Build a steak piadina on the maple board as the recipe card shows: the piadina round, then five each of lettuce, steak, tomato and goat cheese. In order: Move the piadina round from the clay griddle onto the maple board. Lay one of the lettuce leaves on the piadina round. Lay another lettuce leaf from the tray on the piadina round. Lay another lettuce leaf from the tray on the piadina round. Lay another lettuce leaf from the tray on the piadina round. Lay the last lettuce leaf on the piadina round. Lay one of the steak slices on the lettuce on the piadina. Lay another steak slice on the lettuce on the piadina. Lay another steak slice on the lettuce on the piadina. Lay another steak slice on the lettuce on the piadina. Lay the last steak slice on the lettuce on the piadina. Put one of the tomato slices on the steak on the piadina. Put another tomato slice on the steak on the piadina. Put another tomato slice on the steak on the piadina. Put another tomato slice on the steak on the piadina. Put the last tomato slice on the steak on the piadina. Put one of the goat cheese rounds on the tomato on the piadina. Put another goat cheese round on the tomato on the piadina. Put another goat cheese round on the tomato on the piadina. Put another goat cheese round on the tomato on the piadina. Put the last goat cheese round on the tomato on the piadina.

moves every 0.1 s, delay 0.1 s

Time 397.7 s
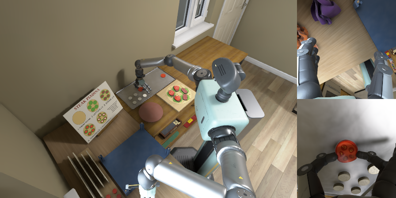C550 R483802535502600499591498459039t500471629i523602629m500528631r477602629e548702520 L499730294499600500498500600126t500576645i523426647m500426647r477426647e565634264

R501498499501500501500i500494505r500494505
Ri500494504r500495504
R502497500501500502500i500495504r500495504
R502497500501500502500
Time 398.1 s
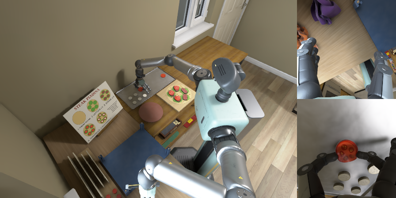C550 R483802534501600500591499459039t500472629i523595635m500528631r477595635e549702520 L499730294499600500498500600126t500576645i523426647m500426647r477426647e565634264

R502497500501500502500i500498502
R501497499501500503500
R501497499501500503500
R501497499501500502500i500500499
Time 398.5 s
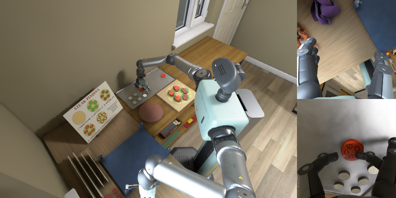C550 R484801535497600502591503459034t500474629i523593637m500525630r477593637e552701522 L499730294499600500498500600126t500576645i523426647m500426647r477426647e565634264

R501496500t500499500i500509493m500500501r500510492
Ri500510492
hold
Rt500499500m500501500
